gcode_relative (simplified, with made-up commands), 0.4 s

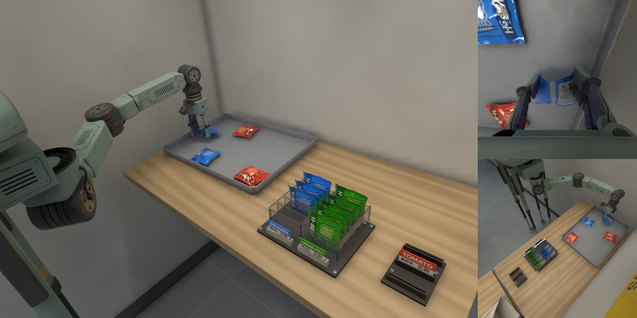R 823 277 870, 0 0 -100, -17 99 0, 57. Base. Camera 157 -702 1438, 56 64 -53, 70 -71 -12

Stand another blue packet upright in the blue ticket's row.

G91 G1 X-0.1 Y0.0 Z19.3 A0.0 B0.0 C0.0 S56.7
